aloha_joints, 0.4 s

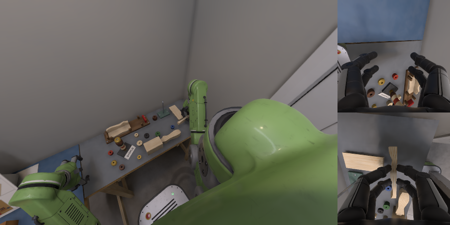R joints 37 -29 85 65 117 155 -105, 392 -417 82, 11 -1 -99, -99 -5 -11, 7, tips 19 -11 146, 18 12 146, -18 11 146, -18 -11 146. L joints 3 -20 34 126 123 144 -64, 445 217 96, 49 3 -87, 87 -9 48, 73, tips 18 45 147, 18 -44 147, -18 -44 147, -18 44 147. Torso joints 671. Base. Camera 94 -46 674, 52 -38 -77, -59 -81 0
[0.056, -0.351, 0.596, 2.197, 2.153, 2.508, -1.124, 0.58, 0.018, 0.045, 0.147, 0.018, -0.044, 0.147, -0.018, -0.044, 0.147, -0.018, 0.044, 0.147, 0.648, -0.514, 1.488, 1.139, 2.042, 2.712, -1.827, 0.05, 0.019, -0.011, 0.146, 0.018, 0.012, 0.146, -0.018, 0.011, 0.146, -0.018, -0.011, 0.146, 0.671, 0.000, 0.000, 0.000]

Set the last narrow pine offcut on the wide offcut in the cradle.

[0.056, -0.392, 0.666, 2.160, 2.167, 2.491, -1.112, 0.58, 0.018, 0.044, 0.146, 0.018, -0.045, 0.147, -0.018, -0.045, 0.147, -0.018, 0.045, 0.147, 0.451, -0.495, 1.210, 1.523, 2.304, 2.472, -1.376, 0.00, 0.018, 0.005, 0.138, 0.018, -0.012, 0.133, -0.018, -0.014, 0.133, -0.018, 0.013, 0.133, 0.668, 0.000, 0.000, 0.000]
